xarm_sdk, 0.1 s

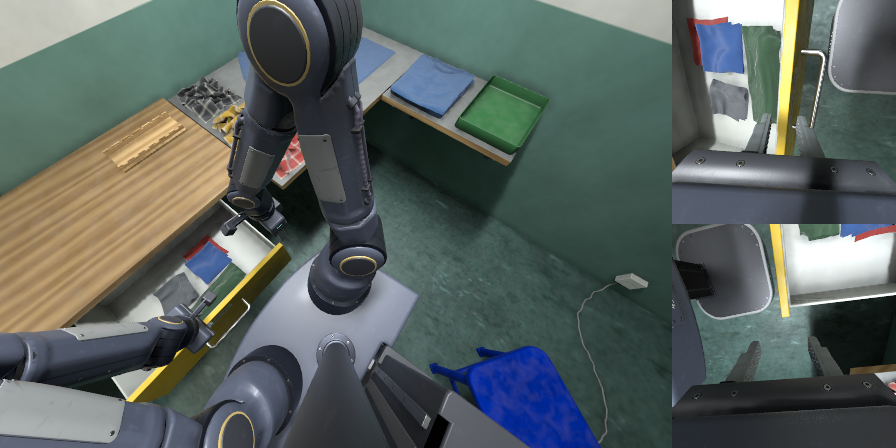R 301 -158 912, 0 0 -100, 99 -11 0, 60. L 314 152 843, 26 -2 -97, -96 8 -26, 32. Base. Head -55 66. Camera 4 -49 1532, 23 -33 -91, -82 -57 0
right.set_servo_cartesian([301.4, -157.9, 912.5, -180.0, 0.1, 83.9])
right.set_gripper_position(466)
left.set_servo_cartesian([313.7, 152.4, 842.6, -164.9, 0.0, -95.0])
left.set_gripper_position(245)
base.move(0.0, 0.0, 0.0)
head.move(-55.0, 66.0)

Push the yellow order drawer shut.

right.set_servo_cartesian([302.5, -157.9, 912.1, -179.9, 0.1, 83.9])
left.set_servo_cartesian([314.8, 152.5, 842.2, -165.0, 0.0, -95.0])
base.move(-44.4, 0.0, 0.0)
head.move(-54.8, 66.0)
